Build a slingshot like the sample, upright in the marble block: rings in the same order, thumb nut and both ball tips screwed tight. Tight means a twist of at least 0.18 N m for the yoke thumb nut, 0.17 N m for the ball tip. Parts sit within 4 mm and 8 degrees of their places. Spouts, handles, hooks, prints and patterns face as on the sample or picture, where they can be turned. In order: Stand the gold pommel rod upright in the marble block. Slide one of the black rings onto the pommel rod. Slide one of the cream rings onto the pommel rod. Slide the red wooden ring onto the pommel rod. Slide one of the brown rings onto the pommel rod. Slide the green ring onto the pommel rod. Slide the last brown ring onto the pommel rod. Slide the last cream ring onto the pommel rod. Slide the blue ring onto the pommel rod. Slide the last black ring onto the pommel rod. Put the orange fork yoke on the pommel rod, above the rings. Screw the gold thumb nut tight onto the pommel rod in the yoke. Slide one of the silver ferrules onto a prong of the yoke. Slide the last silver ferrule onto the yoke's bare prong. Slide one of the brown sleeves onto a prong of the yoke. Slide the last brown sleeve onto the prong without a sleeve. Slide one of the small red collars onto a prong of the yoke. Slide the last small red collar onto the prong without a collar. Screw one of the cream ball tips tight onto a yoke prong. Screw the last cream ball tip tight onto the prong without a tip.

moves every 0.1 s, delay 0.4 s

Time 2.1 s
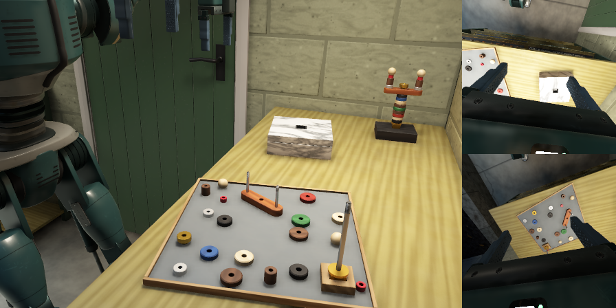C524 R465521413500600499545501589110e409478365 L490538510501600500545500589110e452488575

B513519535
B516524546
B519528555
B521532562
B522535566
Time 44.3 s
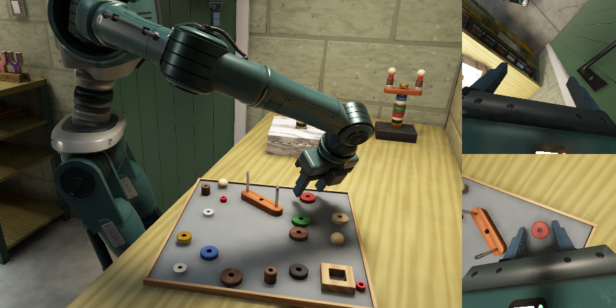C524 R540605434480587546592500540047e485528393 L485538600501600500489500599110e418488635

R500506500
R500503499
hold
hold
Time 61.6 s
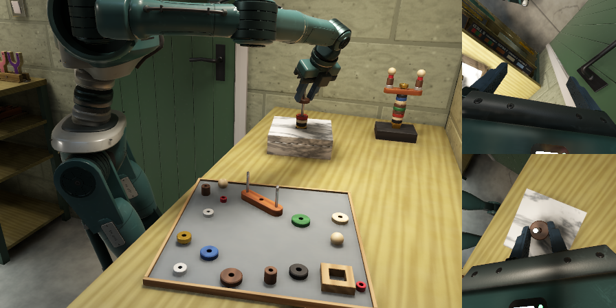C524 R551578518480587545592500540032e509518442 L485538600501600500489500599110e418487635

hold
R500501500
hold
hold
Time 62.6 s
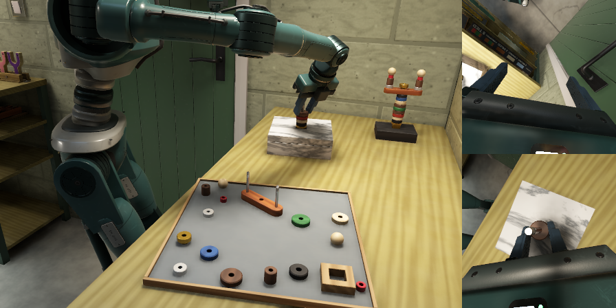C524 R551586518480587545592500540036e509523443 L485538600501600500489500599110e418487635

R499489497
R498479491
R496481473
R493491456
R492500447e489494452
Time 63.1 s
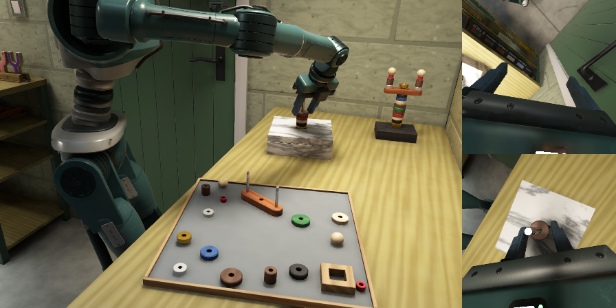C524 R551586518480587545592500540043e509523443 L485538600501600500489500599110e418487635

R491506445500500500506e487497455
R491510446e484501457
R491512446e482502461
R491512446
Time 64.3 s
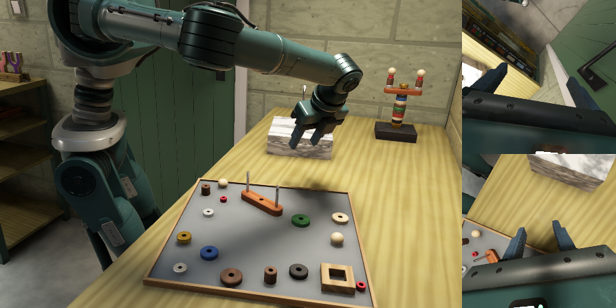C524 R541589457481587546592500540049e490520398 L485538600501600500489500599110e419487635

R492514448
R492517450
R493520456e493503495
R495519471
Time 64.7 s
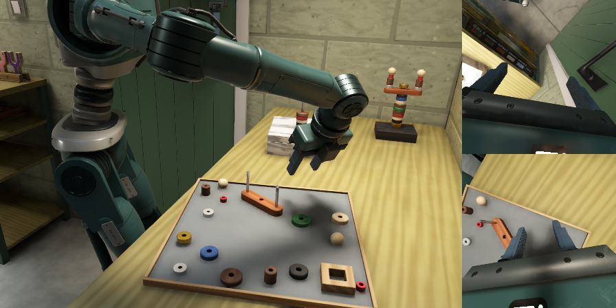C524 R536594434480587546592500540049e480522389 L485538600501600500489500599110e419487635

R498516484
R499509494
hold
hold
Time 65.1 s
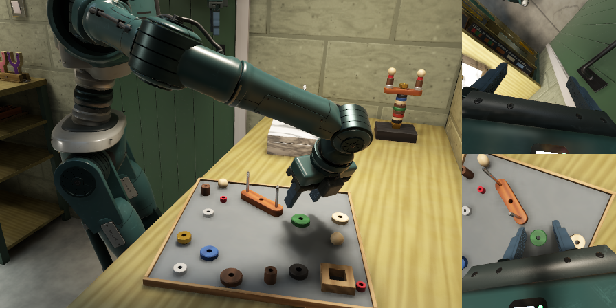C524 R533602414480587546592500540049e475524385 L485539600501600500489500599110e418487635

R501505500
R501509500
R500509500
R500506500
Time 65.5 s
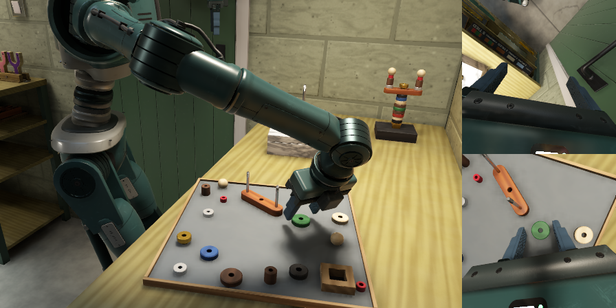C524 R532605412480587546592500540049e476526385 L485538600501600500489500599110e418488635

R500503500
hold
hold
R500500500500500500460
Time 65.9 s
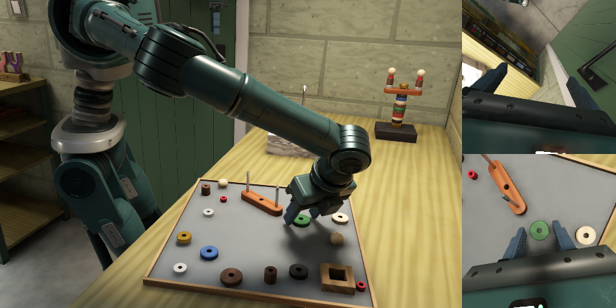C524 R532608412480587546592500540049e476527386 L486538600501600500489500599110e418488635

R500500500500500500460
R500500500500500500460
R500500500500500500464
hold
hold
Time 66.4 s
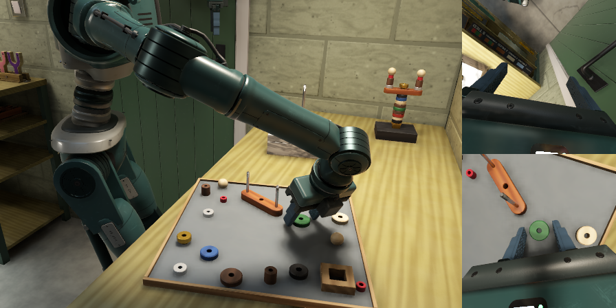C524 R532608412480587546592500540045e477527386 L485538600501600500489500599110e418488635

R500498501
R501490505
R502480512
R505473525
R507472537
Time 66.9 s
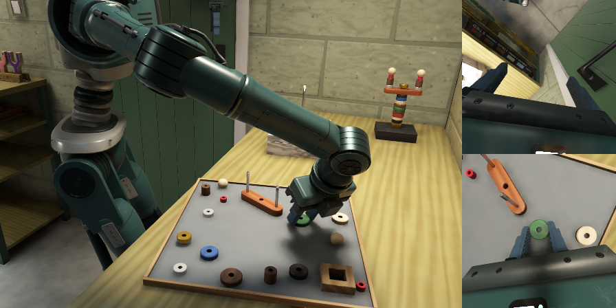C524 R532608412480587546592500540033e477527386 L485538600501600500489500599110e418488635

R509473545
R510475549
R510478549e517491513
R510479550
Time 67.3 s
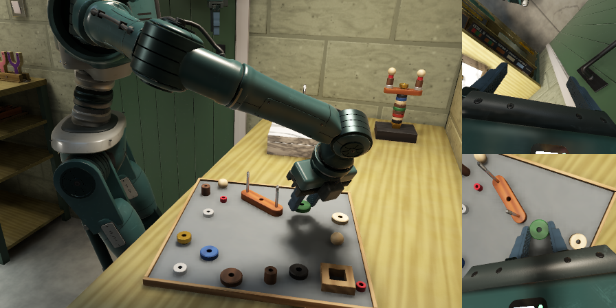C524 R534601417480587546592500540033e476524385 L485538600501600500489500599110e418488635

R509480550
R509480549
R510479549
R510479550
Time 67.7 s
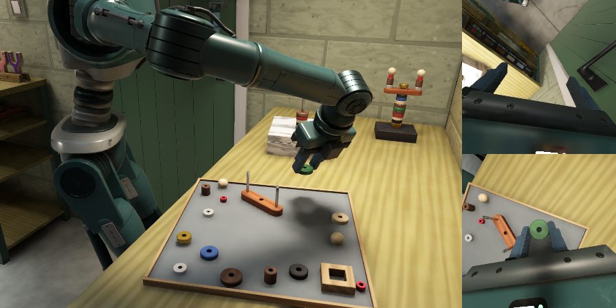C524 R538590437480587545592500540033e481521389 L485538600501600500489500599110e418488635

R510480550e523491528
R510480549e522490531
R510480549e520489533
R510480549500500500500e519491536
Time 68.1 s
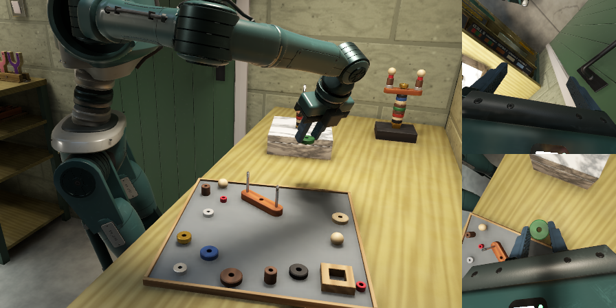C524 R542581458480587545592500540033e490518397 L485538600501600500489500599110e419487635

R510479549
R510479549
R509482547
R508485544
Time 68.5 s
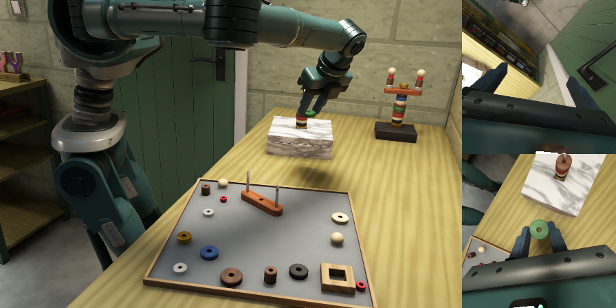C524 R547573480480587545592500540033e499514411 L485539600501600500489500599110e419488635

R507491533
R505496522
R502499511
hold
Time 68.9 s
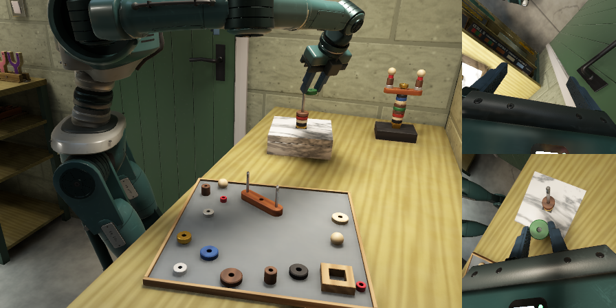C524 R552564501480587545592501540033e506511428 L485538600501600500489500599110e418488634

hold
hold
hold
R497501507
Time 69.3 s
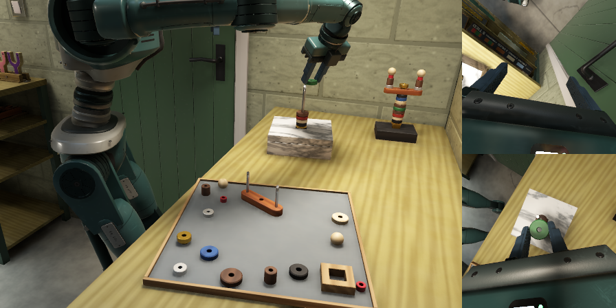C524 R554561512480587545592500540033e508511438 L485538600501600500489500599110e418488634

R493502514
R493502515
R496503510
R498505505
R499507502
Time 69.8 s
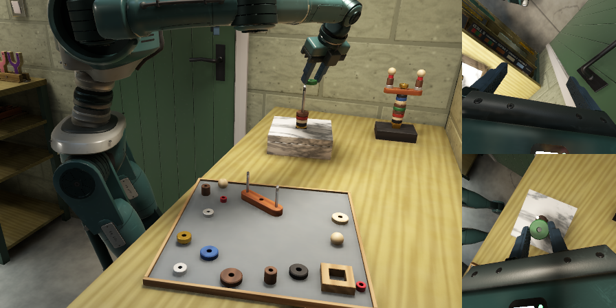C524 R554561513480587545592500540033e508511439 L485538600501600500489500599110e418488634

hold
R500501500
hold
hold
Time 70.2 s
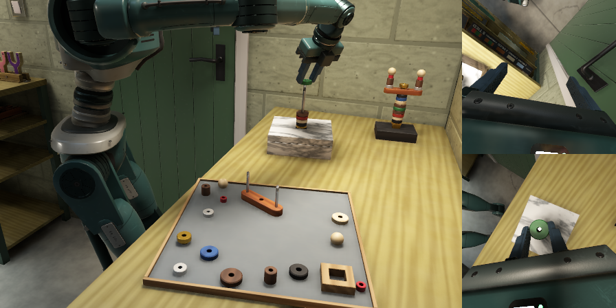C524 R552563517480587545592500540033e509511441 L485538600501600500489500599110e418488634

hold
R501506499503500501500
R501511498506500503500
R500514498505500503500
R500513499
R500514501498500498500
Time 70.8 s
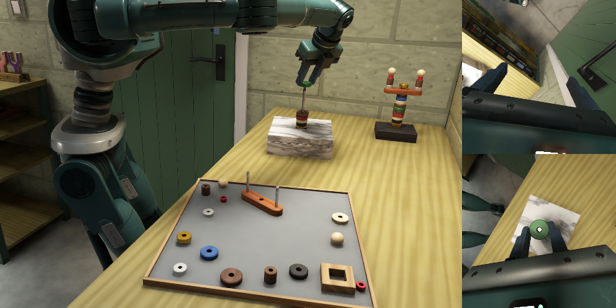C524 R551564517480587545592500540033e509512441 L485538600501600500489500599110e418488634

R500515501495500497500
R499521501495500498500
R499526501497500499500
R500523500e500506504
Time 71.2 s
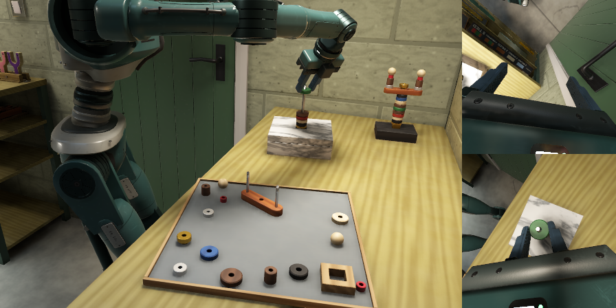C524 R552569517478583550592501540033e509517439 L486538600501600500489500599110e418488634

R500516499e500505502
R500510500e500504502
R500507500
R500503500
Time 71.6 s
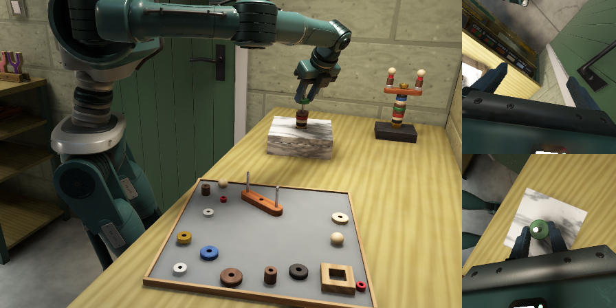C524 R551578517480587545592500540033e509519441 L485538600501600500489500599110e418488634

hold
hold
R500501500500500500511
hold
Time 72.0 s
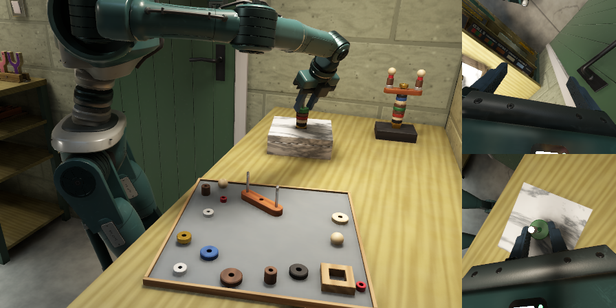C524 R552583517480587545592500540033e509521442 L485538600501600500489500599110e419487635

hold
hold
hold
hold
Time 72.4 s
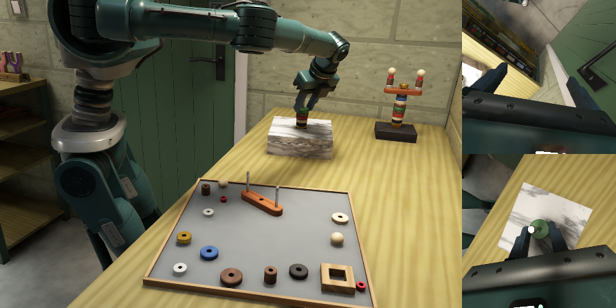C524 R551583517480587545592500540039e509521442 L485538600501600500489500599110e419487635

R504494490
R508489478
R506486463
R500487454500501500500
R492491449
R485494448500502501504
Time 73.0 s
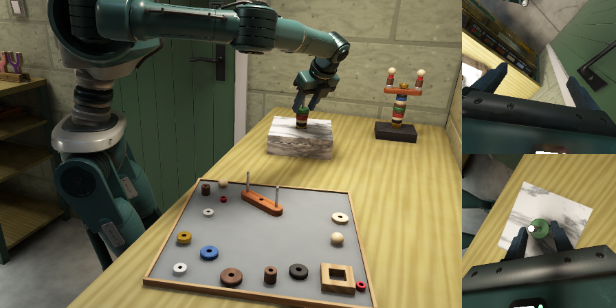C524 R552583516480587545592500540044e509521441 L485538600501600500489500599110e418487635

R481497448
R479499448500502500500
R478501449e473495455 Le500501500
R478501449500501501500
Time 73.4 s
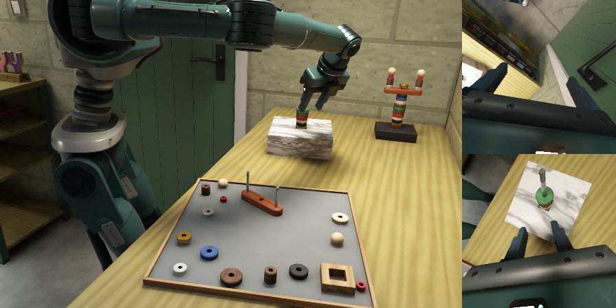C524 R552578497481587546592500539044e506518425 L486538600501600500489500599110e419487635

R479502449499502501500
R479504448
R479505449500502500500
R479506450
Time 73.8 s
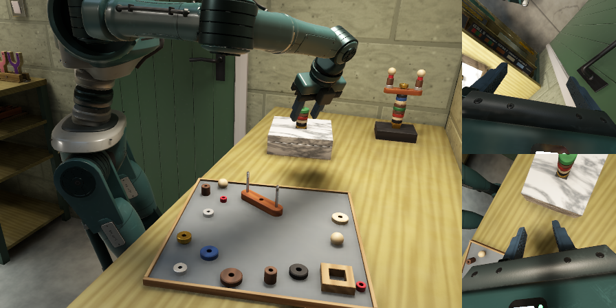C524 R543577475483587546593499536048e495516404 L485538600501600500489500599110e418488635

R479507449500502501500
R479507449
R479508449500501500500
R479509450500502500500
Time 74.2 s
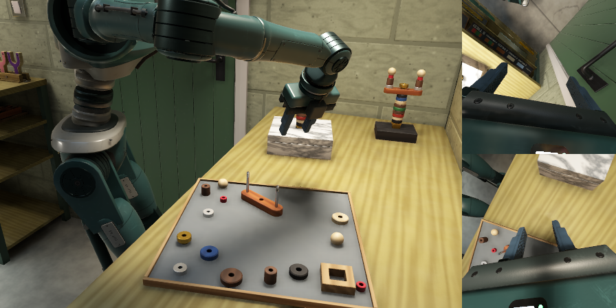C524 R533578453484587547594500533048e480516388 L485538600501600500489500599110e418488635

R479511450
R480512450499502500500
R480512451
R479513450500502501500
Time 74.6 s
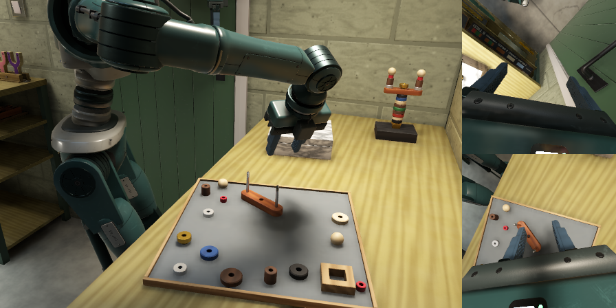C524 R523581431485587548595500531048e464518378 L485538600501600500489500599110e419488635

R479514450500502501500
R480515451
R480517452499501500500
R480519452499502500500
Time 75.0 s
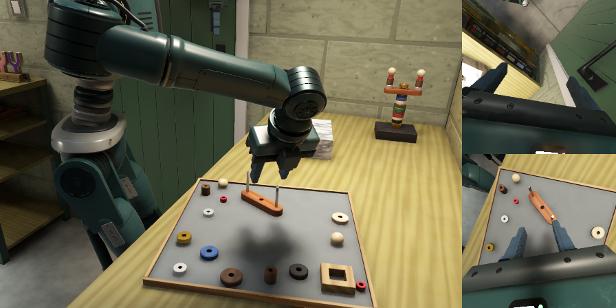C524 R514586410486587548596500528048e451518373 L485538600501600500489500599110e419488635

R482521456500502500500
R484523462500502500500
R490522474
R495518486
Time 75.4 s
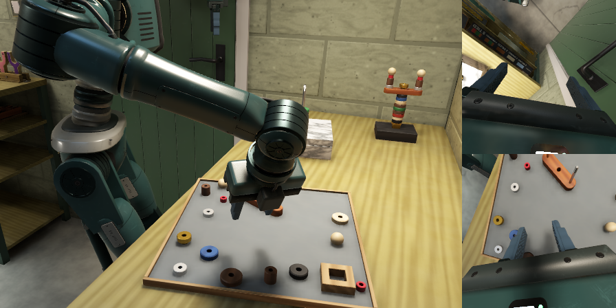C524 R505593389487587548597501526048e444518372 L485538600501600500489500599110e419488635

R498511495
hold
hold
hold
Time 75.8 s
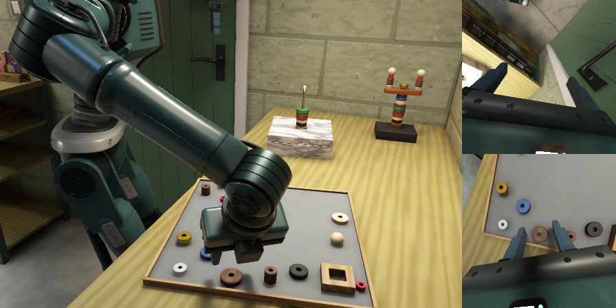C524 R498602373488586549597500523048e444519372 L485538600501600500489500599110e419488635

R500504500
R500508500
R500508500
R500506500
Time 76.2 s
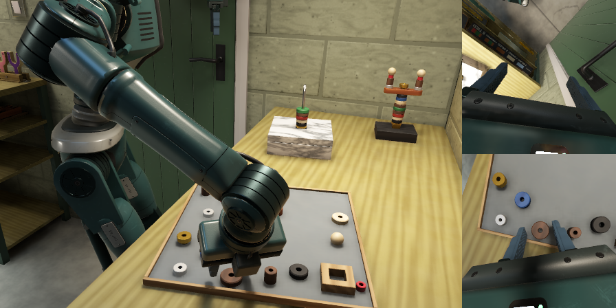C524 R497605371488586549597501523048e446520372 L485538600501600500489500599110e419488635

R500504500
hold
hold
hold
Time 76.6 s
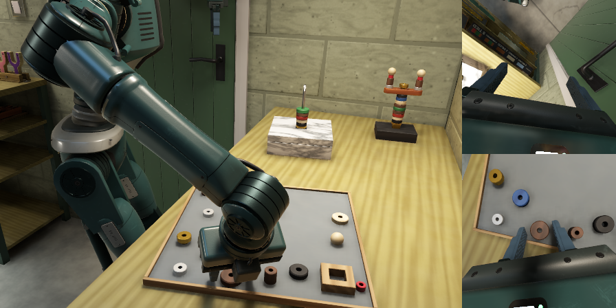C524 R497607371488586549597501523048e447520373 L485538600501600500489500599110e419488635

R500499500500500500460
R500499500500500500460
R500500500500500500460
R500500500500500500466
hold
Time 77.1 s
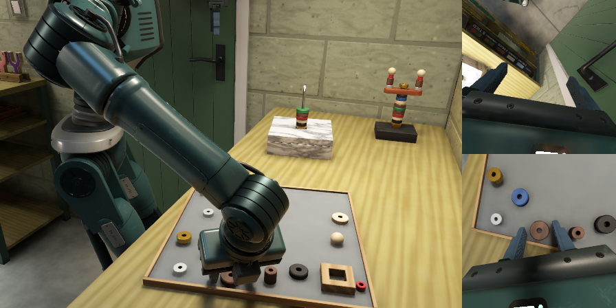C524 R497608371488586549597501523047e448521373 L485538600501600500489500599110e419488635

hold
R501495503
R502485508
R504478519
R506475533
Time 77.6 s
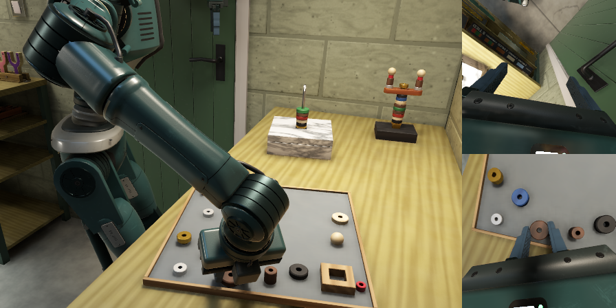C524 R497608371488586549597501523032e448521373 L485538600501600500489500599110e419488635

R508477544
R510481549
R511484551
R511485552
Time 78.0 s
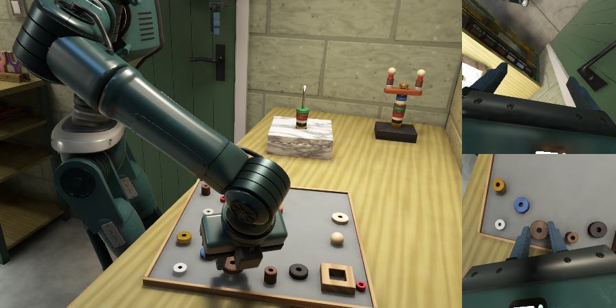C524 R498602375488587549597500523032e444519372 L485538600501600500489500599110e419488635

R512486551
R513486551
R514486550
R514485550
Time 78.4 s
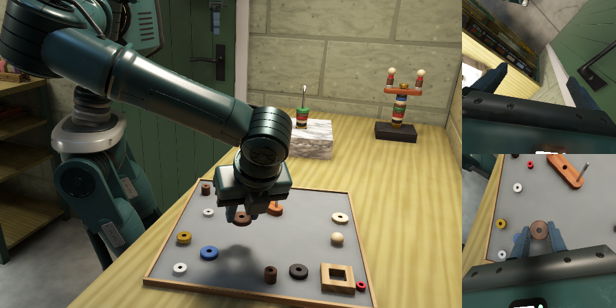C524 R503594396488587548597501523032e441517372 L485538600501600500489500599110e419488635

R515485550
R516486550
R517486549e533500511
R518486549e536498514
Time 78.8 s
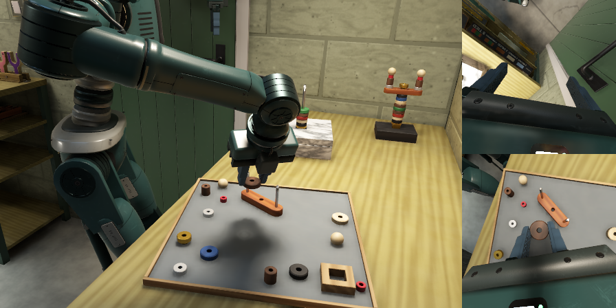C524 R508588417488587548597501523032e446518372 L485538600501600500489500599110e419488635

R519485549e537498517
R519486548e536499519
R520485548
R522486548
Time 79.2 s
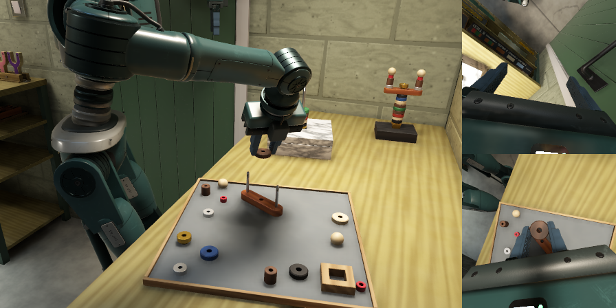C524 R516582439488587548597501523032e459519376 L485538600501600500489500599110e419487635

R522486547
R523486547
R524485547
R524486546
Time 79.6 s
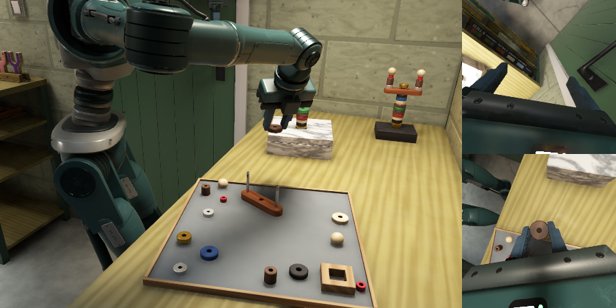C524 R524575460488587548597501523032e476519385 L485538600501600500489500599110e419488635

R524486546e528491541 Le500500500
R525486545
R526487544
R525488542
